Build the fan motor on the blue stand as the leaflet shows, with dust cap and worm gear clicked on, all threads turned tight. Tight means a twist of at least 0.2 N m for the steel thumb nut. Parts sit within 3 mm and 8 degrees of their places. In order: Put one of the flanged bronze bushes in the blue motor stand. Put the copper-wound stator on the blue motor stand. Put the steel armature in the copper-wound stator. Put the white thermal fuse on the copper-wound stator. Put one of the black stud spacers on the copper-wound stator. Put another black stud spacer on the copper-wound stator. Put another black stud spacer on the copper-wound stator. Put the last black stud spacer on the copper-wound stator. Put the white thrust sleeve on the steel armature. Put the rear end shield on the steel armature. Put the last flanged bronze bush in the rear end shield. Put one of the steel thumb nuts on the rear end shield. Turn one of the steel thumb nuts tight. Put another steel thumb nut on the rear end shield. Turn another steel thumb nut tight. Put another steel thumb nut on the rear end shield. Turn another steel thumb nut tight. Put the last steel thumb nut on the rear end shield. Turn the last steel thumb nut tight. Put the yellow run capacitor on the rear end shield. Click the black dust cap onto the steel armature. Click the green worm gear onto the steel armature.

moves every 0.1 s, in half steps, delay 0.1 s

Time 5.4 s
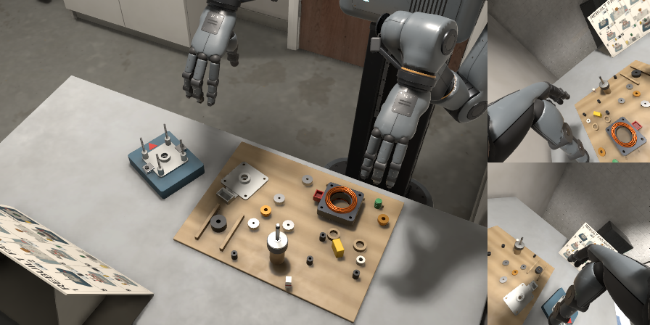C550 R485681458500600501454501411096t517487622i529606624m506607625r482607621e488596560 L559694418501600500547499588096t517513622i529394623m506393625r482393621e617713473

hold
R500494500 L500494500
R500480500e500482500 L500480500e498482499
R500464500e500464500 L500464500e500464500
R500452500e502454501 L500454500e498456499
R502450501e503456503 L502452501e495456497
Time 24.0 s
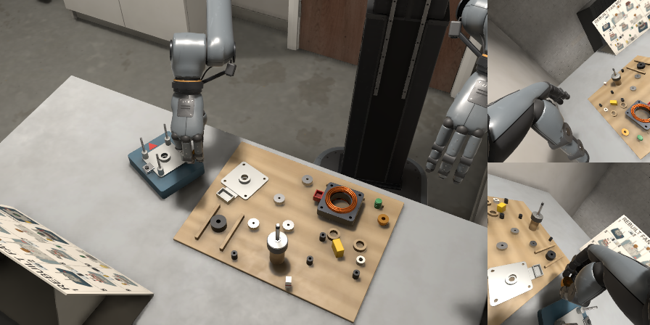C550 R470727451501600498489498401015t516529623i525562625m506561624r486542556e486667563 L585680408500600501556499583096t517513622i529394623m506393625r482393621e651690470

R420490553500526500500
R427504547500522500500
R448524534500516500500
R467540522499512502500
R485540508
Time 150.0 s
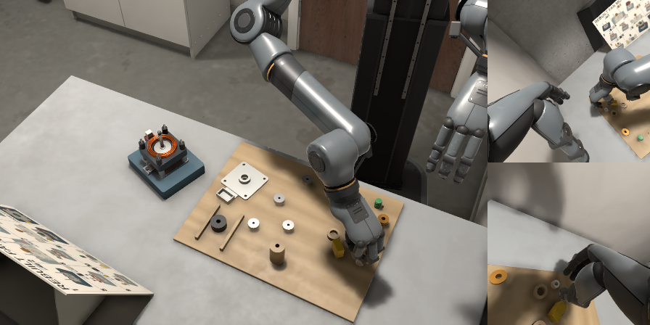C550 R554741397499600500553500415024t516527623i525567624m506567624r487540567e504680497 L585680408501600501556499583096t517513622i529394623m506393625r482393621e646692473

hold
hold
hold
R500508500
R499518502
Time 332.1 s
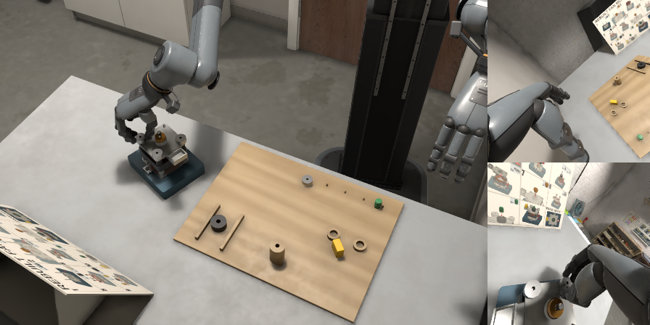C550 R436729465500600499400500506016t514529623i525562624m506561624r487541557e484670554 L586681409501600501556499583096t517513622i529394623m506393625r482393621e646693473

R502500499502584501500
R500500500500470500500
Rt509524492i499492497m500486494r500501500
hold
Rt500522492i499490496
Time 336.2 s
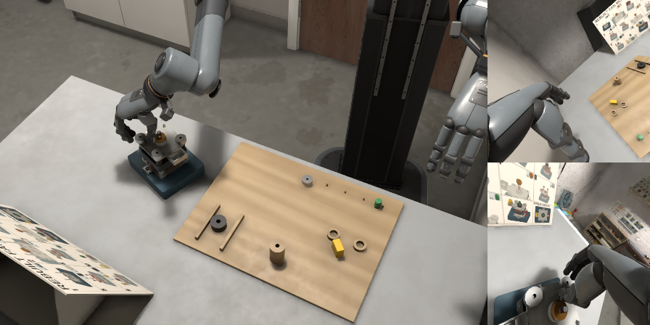C550 R436729465499600501400499503026t516526624i525568624m506568625r487540566e486674550 L586681409500600501556499583096t517513622i529394623m506393625r482393621e646693473

R501498498499396498500
R501498498498396499500e476416550
R501498498498400499500t500502500i500499500m500497500
R499498498498420499500t500505500i500496500m500495500
R498500499498446499500m500495500
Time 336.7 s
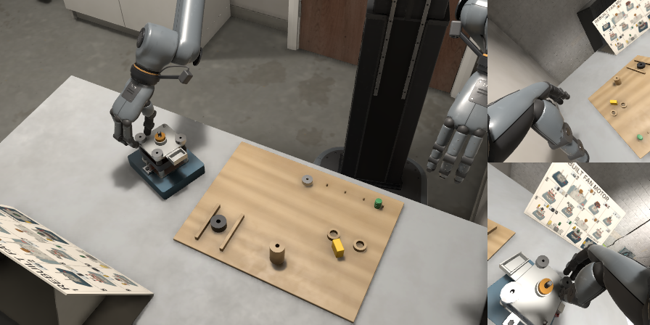C550 R436729465499600501438500421024t516527624i525567624m506566625r487540566e479653565 L586681409500600501556499583096t517513622i529394623m506393625r482393621e646693473

R498500499500472500500t500499500i500496500m500495500
Rt500499500i500496500m500497500
Ri500496500m500500499
Ri500496500
Rt500506499i500499500m500497499
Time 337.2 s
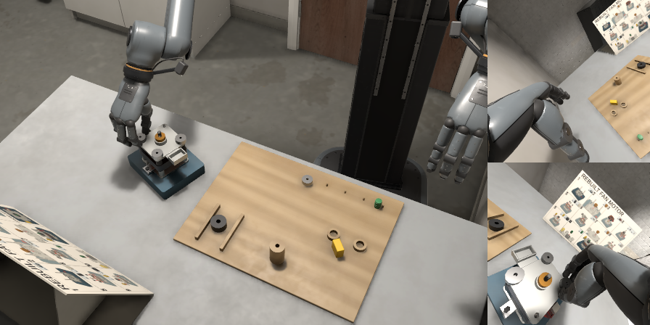C550 R436729465499600501454500411020t517525624i525561625m506562624r487540566e476643563 L586681408500600501556499583096t517513622i529394623m506393625r482393621e646693473

Rt501518495i500494498m500491497r500500498
Rt501520494i499493497m500491497r500500497
Rt501519494i499492497m500492497
R500500500500502500500t501522493i499491496m500491496r500500497
R500500500500514500500t502524492i499489496m500489495r500500497
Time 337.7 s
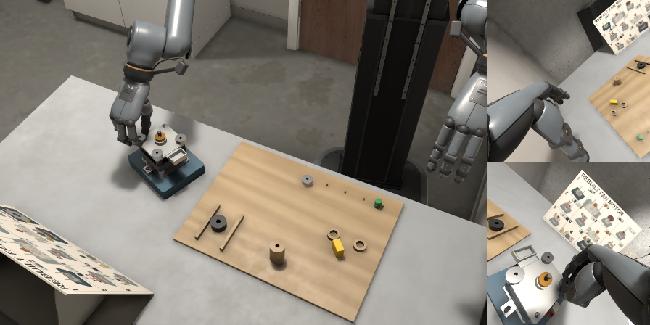C550 R436729465499600501453500412016t517528623i525561624m506561624r487540563e476644563 L586681409500600501556499583096t517513622i529394623m506393625r482393621e646693473

R498500499498530499500t502526491i499488496m500488495
R498500499498538499500t502523492i499490496m500489495r500500497
R500500500500540500500t503524492
R500500500502540501500t505523492r500501497
R500500500500540500500t506522493i499491497
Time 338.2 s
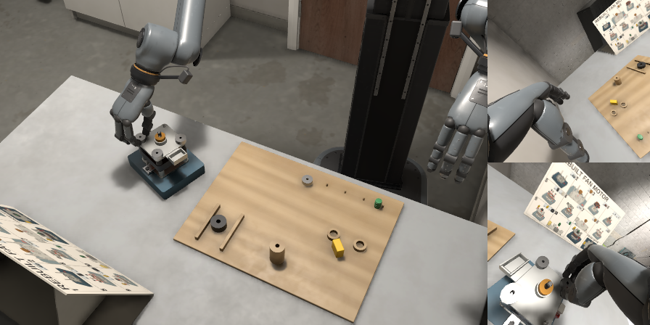C550 R436729465500600500430500429015t514529623i525560624m506561624r487541559e480654565 L586681409500600501556499583096t517513622i529394623m506393625r482393621e646693473

R499500502500540500500t506525491i499489496m500488494
R500500500500540500500t507528490i499488496m500486494r500501499e508530486
R500500500500538500500t507531488i499486495m500485493
R500500500500540500500r500501499
R501500502500540500500m500484493
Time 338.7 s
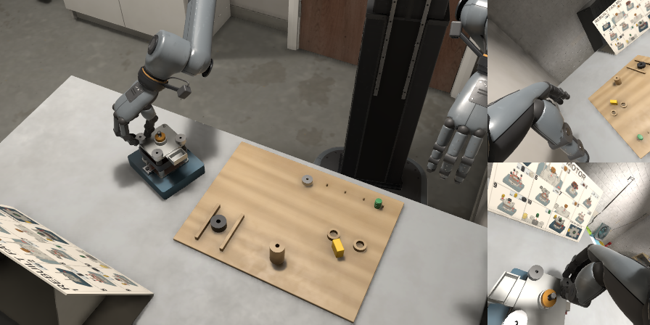C550 R436729465500600500409500459015t514529623i525560624m506561624r487542557e483663562 L586681408500600501556499583096t517513622i529394623m506393625r482393621e646693473

R501500502500540500500
R501502502500540500500
R501502502502538501500
R501500502502524501500t509530488m500484492
R501500502500510500500
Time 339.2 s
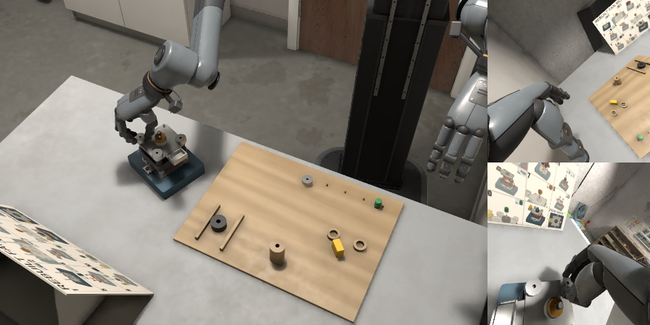C550 R436729465499600501400499493015t514530623i525560624m506561624r486543556e485671555 L586681408500600501556499583096t517513622i529394623m506393625r482393621e646693473

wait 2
Rt506517495i499492497m500491496
Rt500502500i500499500m500499500
Rt500499500i500501500m500501500
Rt500499500i500501500m500501500
R501502502t501498500i500502500m500501500
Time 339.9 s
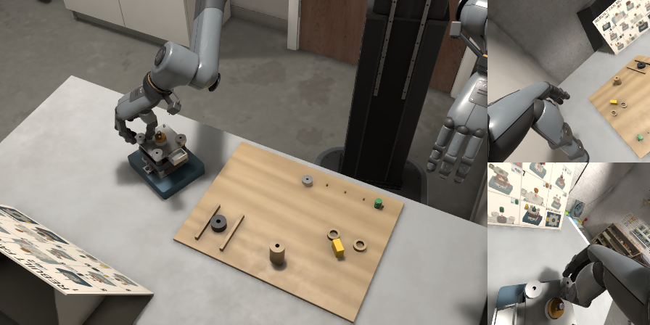C550 R436729465499600500400499495018t513528623i525562624m506563625r486543556e486672554 L586681408500600501556499583096t517513622i529394623m506393625r482393621e646693473

Rt500498500i500502500m500502500
Rt500496499i500503499m500503499
Rt500498499i500503499
Rt500499500
Rm500501500r500500501
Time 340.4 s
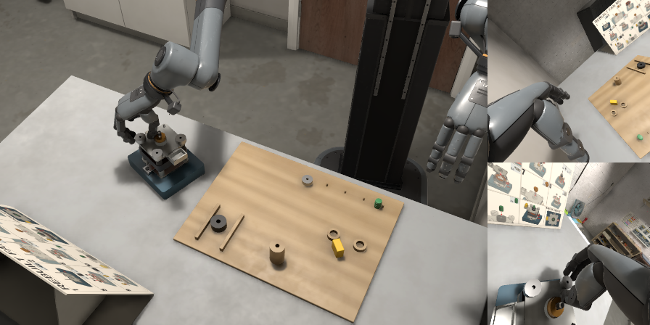C550 R436729465500600500400500495025t514524623i525566624m506566624r486543556e486672554 L586681409500600501556499583096t517513622i529394623m506393625r482393621e646693473

Rt502501501i500500501r500499505
Ri500500501r500497506
R500498500500484500500t502501501i500500501m500501501r500498507e493484512
R500496500500454500500t502501500r500499505
R499496502500430500500r500500504
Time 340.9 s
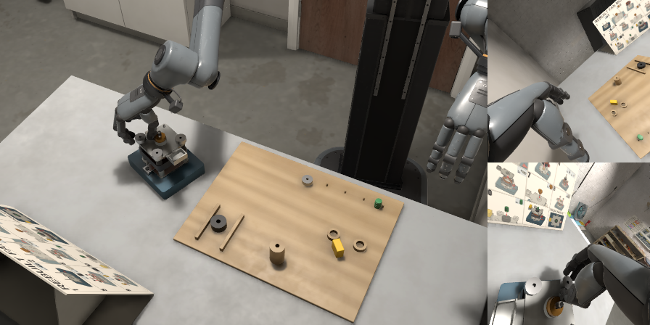C550 R436729465500600500401500486026t516525624i525567625m506568625r487540564e485671555 L586681408500600501556499583096t517513622i529394623m506393625r482393621e646693473

R499498502500422500500
R500498500501422498500e480432536
R501498498501422498500
R499498498498428499500t500505500i499494500m500494500
R499500498498442499500
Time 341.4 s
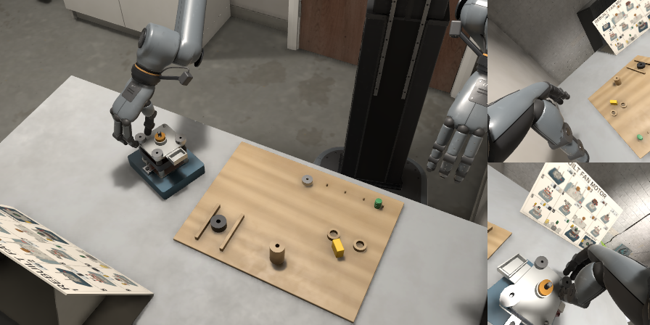C550 R436729465500600501434501425025t517526623i525567625m506568625r487540567e480655565 L586680409500600501556499583096t517513622i529394623m506393625r482393621e646693473

R500500500498462499500t500499500i499494500m500494500e478444488
R498500499500482500500t500499500i499494500m500494500
R498502499t500506499i500496499m500497499
Rt501520495i499492497m500493496r500500498
Rt503532489i499488495m500489494r500500497
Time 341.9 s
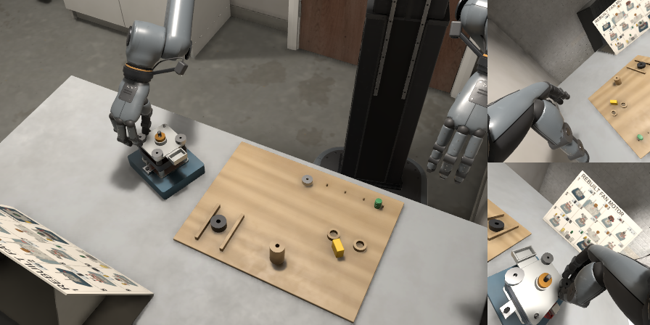C550 R436729465499600501454500411018t517526624i525560625m506561625r487540567e476644563 L586681408500600501556499583096t517513622i529394623m506393625r482393621e646693473

Rt503533487i499486494m500487493r500500497
Rt502526490i499488495m500489494r500500497
R498500499500508500500m500489495r500500497
R498500499500524500500t502529489i499486495m500488494r500500497
R500500500500534500500t503531487i499484494m500486493r500500497
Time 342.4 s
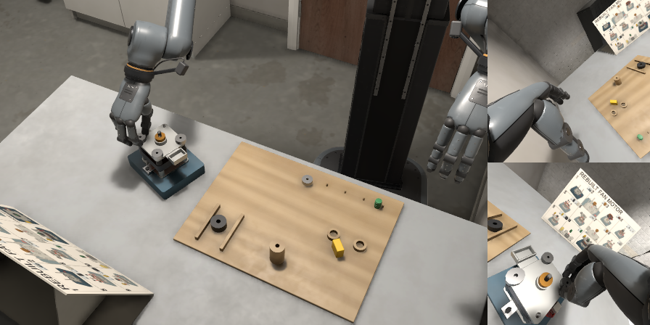C550 R436729465500600501450501414015t517529623i525561624m506561624r487540562e476645564 L586681409500600501556499583096t517513622i529394623m506393625r482393621e646693473

R500500500500538500500r500500497
R498500499500540500500t506531487
R498500501499540502500r500501498
R498500501499540502500
R498500501500540500500t510531488r500501499
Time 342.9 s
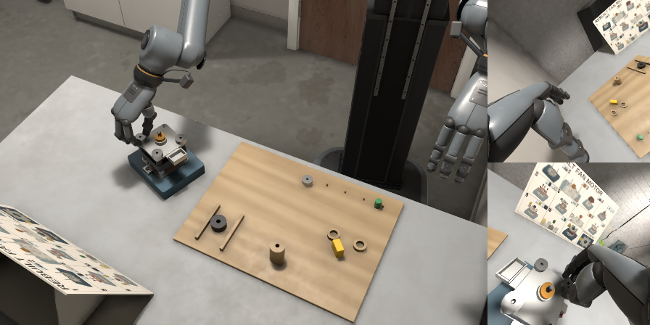C550 R437729465500600500423500437014t512530623i525559624m506562624r487541558e481657565 L586681408500600501556499583096t517513622i529394623m506393625r482393621e646693473

R497500503500536500500
R499500504500526500500t512531488i499486495m500484493r500502499 L498500501
R499500504502518501500
R498500506502514501500t513531487
R498500506500514500500
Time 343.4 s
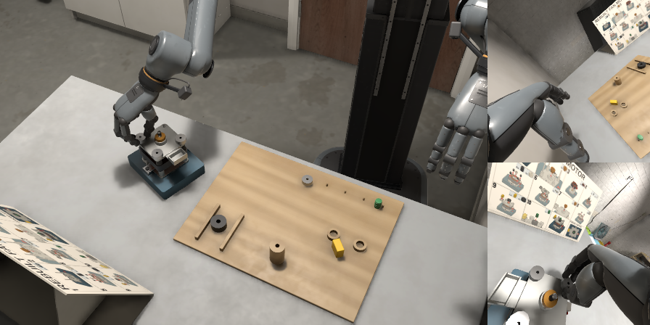C550 R436729465500600500409500458015t512530623i525559625m506562625r486543556e484664562 L586681408501600501556499583096t517513622i529394623m506393625r482393621e646693473

R499502504500514500500
R499502504502516501500
R499500504502516501500t513531487i499485494
R499502504500514500500
R501502504501514498500 L502498501
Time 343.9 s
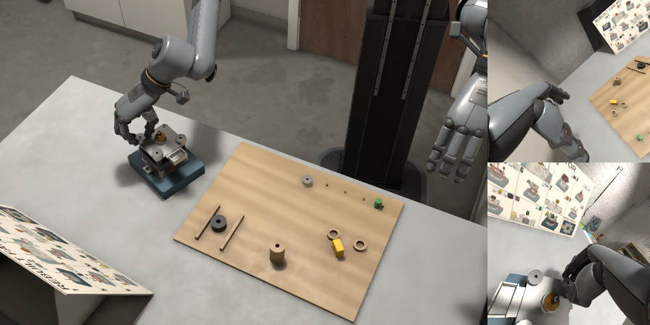C550 R436729465499600500405499469015t514530623i525560625m506562625r486543556e485667560 L585681408500600501556499583096t517513622i529394623m506393625r482393621e646693473

R499498502500496500500 L499498502
R499500502
L499500502
hold
hold
Rt506520494i499490497m500490496
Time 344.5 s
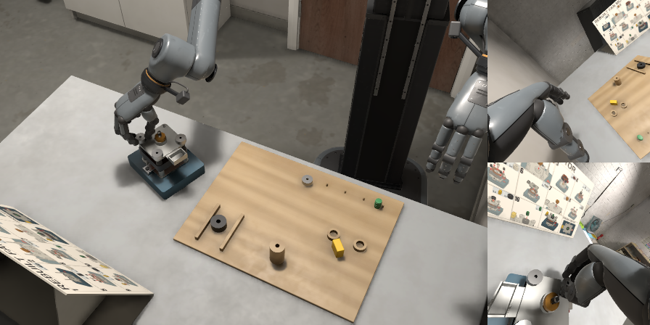C550 R436729465499600500405499468015t517529623i525560625m506562625r486543556e485667560 L585681408500600501556499583096t517513622i529394623m506393625r482393621e646693473

Rt501503499i500498499m500498499
Rt500499500i500501500m500501500
Rt500499500i500501500m500501500
Rt501499500i500502500m500502500
Rt501498500i500503500m500502500
Rt501496500i501507500m500505500r500499503
Rt501497500m500504500r500498506
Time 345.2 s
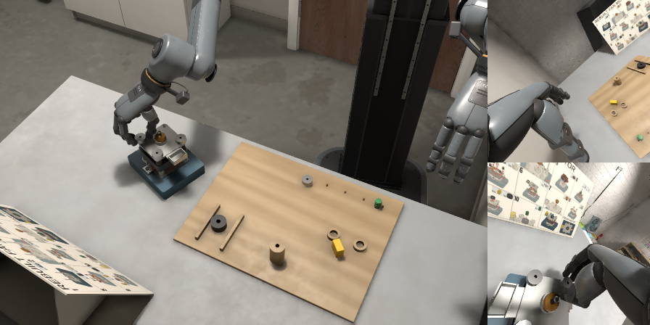C550 R436729465499600500405499468021t516526623i525563625m506565625r486543556e485667560 L585681408500600501556499583096t517513622i529394623m506393625r482393621e646693473

Rt501500500m500502500r500497507
Rt500501500i500501500r500499506
Rt500502500i500499500r500500504
Rr500500503
hold
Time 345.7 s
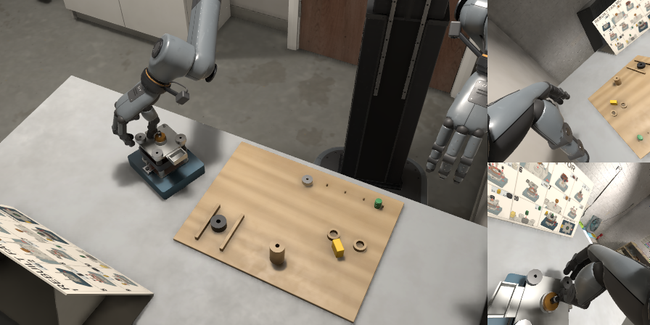C550 R436729465499600500405499469027t517525623i526569625m506568625r487541565e485667560 L585681409500600501556499583096t517513622i529394623m506393625r482393621e646693473

hold
R500494500
R501482498
R502468499t500497500i500503500m500502500
R509452498
R521446497
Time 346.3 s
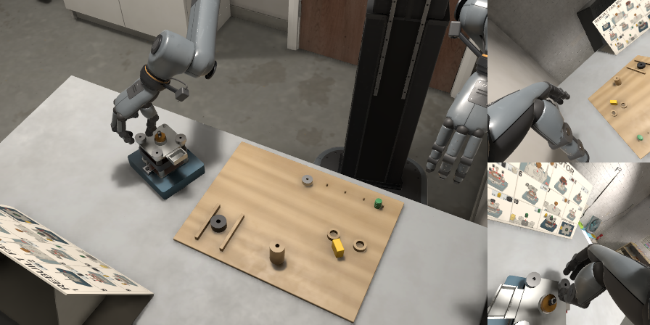C550 R436725465499600500405499468027t517525623i525569625m506569625r487540567e484666560 L585681408501600501556499583096t517513622i529394623m506393625r482393621e646693473

R548460492500498500500e496488507
R572480486500496500500
R589500484502494499500
R598512483502492499500
R600520481500492500500e508518492
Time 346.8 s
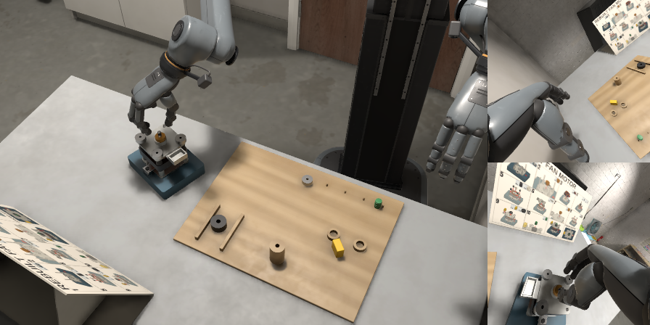C550 R451717462499600500406499466031t517523623i526571625m506570625r487540567e484666562 L585681409501600501556499583096t517513622i529394623m506393625r482393621e646693473

R600524481500492500500
R600526481501492498500
R598528481501492498500
R598530481501492498500
R598530481501492498500e517532474
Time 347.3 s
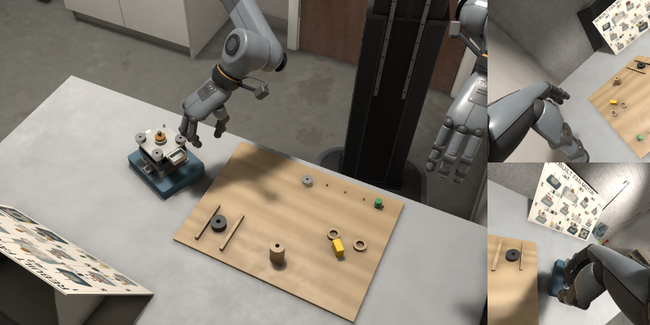C550 R476723458499600500408499460031t517523623i526571625m506570625r487540567e488673558 L585681409501600501556499583096t517513622i529394623m506393625r482393621e646693473

R598530483500492500500e518532470
R598530483500492500500e523536467
R598530483501492498500e528538466
R598530481501492498500e533538463
R598530481501492498500e537538462
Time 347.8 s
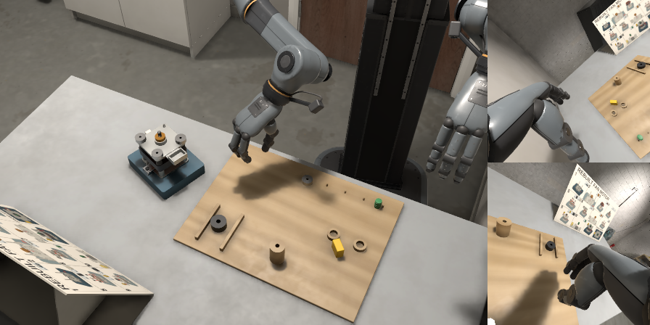C550 R505732453499600500412500453031t517523623i526571625m506570625r487540567e494682550 L585681409501600501556499583096t517513622i529394623m506393625r482393621e646693473

R595530484501494498500e537536462
R587530486500494500500e538532465
R572528486e534524472
R548524492e524516481
R526518497
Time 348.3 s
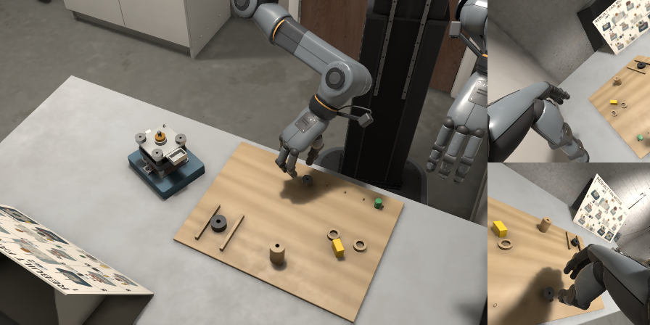C550 R529739449499600501415500448031t517523623i526571625m506570625r487540567e504691540 L585681408500600501556499583096t517513622i529394623m506393625r482393621e646692473

R509508498
hold
hold
hold
R499508502
